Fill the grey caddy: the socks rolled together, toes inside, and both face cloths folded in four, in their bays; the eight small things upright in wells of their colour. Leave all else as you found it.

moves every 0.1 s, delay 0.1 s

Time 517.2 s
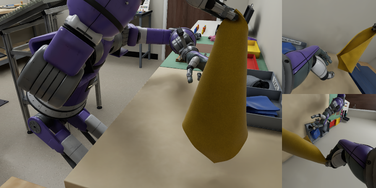C526 R544510375580546461533520592000t513540625i521551626m506549625r490543556e456535352 L544567422462542418409500542029t515475624i524431625m506431625r490460566e544560546

hold
hold
hold
hold
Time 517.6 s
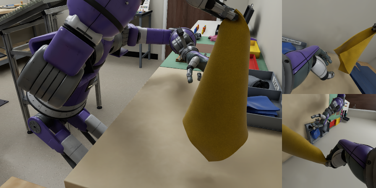C526 R544510375580546461533520592000t513540625i521551626m506549625r490543556e456535352 L544567422462542418409500542029t515475624i524431625m506431625r490460566e544560546

hold
hold
hold
hold
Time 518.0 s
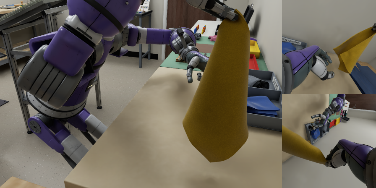C526 R544510375580546461533520592000t513540625i521551626m506549625r490543556e456535352 L544567422462542418409500542029t515475624i524431625m506431625r490460566e544560546

hold
hold
hold
hold
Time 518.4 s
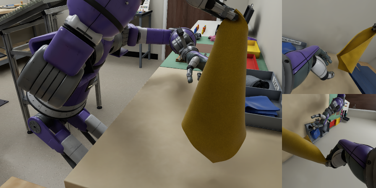C526 R544510375580546461533520592000t513540625i521551626m506549625r490543556e456535352 L544567422462542418409500542029t515475624i524431625m506431625r490460566e544560546

hold
hold
hold
hold
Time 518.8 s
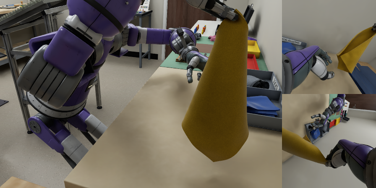C526 R544510375580546461533520592000t513540625i521551626m506549625r490543556e456535352 L544567422462542418409500542029t515475624i524431625m506431625r490460566e544560546

hold
hold
hold
hold
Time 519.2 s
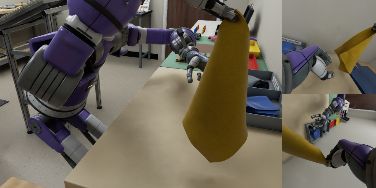C526 R544510375580546461533520592000t513540625i521551626m506549625r490543556e456535352 L544567422462542418409500542029t515475624i524431625m506431625r490460566e544560546

hold
hold
hold
hold
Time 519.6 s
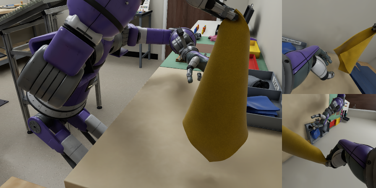C526 R544510375580546461533520592000t513540625i521551626m506549625r490543556e456535352 L544567422462542418409500542029t515475624i524431625m506431625r490460566e544560546

hold
hold
hold
hold
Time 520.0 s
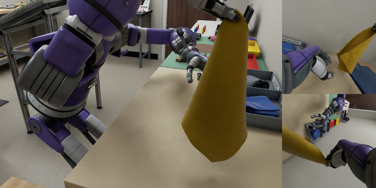C526 R544510375580546461533520592000t513540625i521551626m506549625r490543556e456535352 L544567422462542418409500542029t515475624i524431625m506431625r490460566e544560546

hold
hold
hold
R499500501500499501500
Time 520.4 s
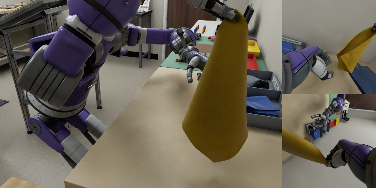C526 R544510375580546461533520592000t513540625i521551626m506549625r490543556e456535352 L544567422462542418409500542029t515475624i524431625m506431625r490460566e544560546

R499500501500497502500
R499500501501496504500
R499500500501495505500
R498500501501493506500
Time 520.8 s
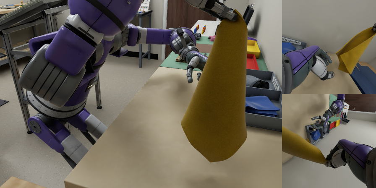C526 R544511375579550465528521594000t513540625i521551626m506549625r490543556e457534352 L544567422462542418409500542029t515475624i524431625m506431625r490460566e544560546

R497500501502492507500
R498500501502492507500
R498500501501491507500
R498499501501492508500
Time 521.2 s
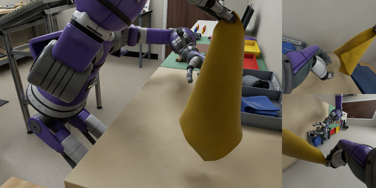C526 R543511376578558476514521597000t513540625i521551626m506549625r490543556e462532354 L544567422462542418409500542029t515475624i524431625m506431625r490460566e544560546

R498499501502492508500
R498500501502492507500
R498501501501492507500
R498501501501492507500
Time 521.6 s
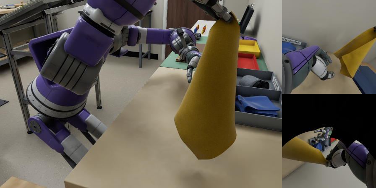C526 R542511377573566486501519598000t513540625i521551626m506549625r490543556e466530356 L544567422462542418409500542029t515475624i524431625m506431625r490460566e544560546

R498500501502492508500
R499500501502492508500
R499500501501492507500
R498500501501492507500
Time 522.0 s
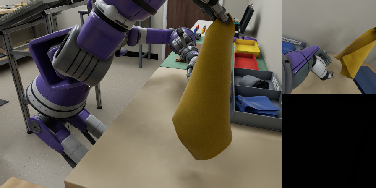C526 R541512378565576498485515598000t513540625i521551626m506549625r490543556e472526360 L544567422462542418409500542029t515475624i524431625m506431625r490460566e544560546

R498500501501492507500
R499501502501492508500e509488511
R499501502501492508500e501481510
R499500501501493507500e495476510 L500500500
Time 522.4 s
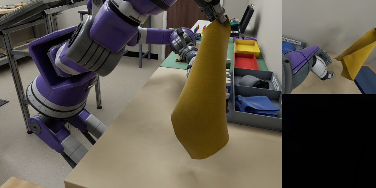C526 R540512379557582507473511596000t513540625i521551626m506549625r490543556e476522363 L544567422462542418409500542029t515475624i524431625m506431625r490460566e544560546

R498500502501493506500e493472511
R499502503501493506500e495472514
R500502502501494505500e497473516
R499500498501497503500e496477514
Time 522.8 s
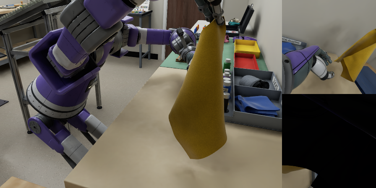C526 R539513380547587515460506591000t513539625i521551626m506549625r490543556e474508370 L544567422462542418409500542029t515475624i524431625m506431625r490460566e544560546

hold
hold
R500501500
hold
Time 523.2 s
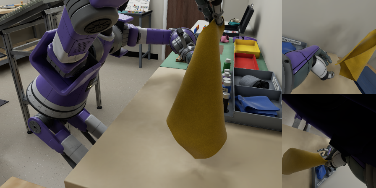C526 R538513379545588516458504591000t513539625i521551626m506549625r490543556e473505372 L544567422462542418409500542029t515475624i524431625m506431625r490460566e544560546

hold
hold
hold
hold
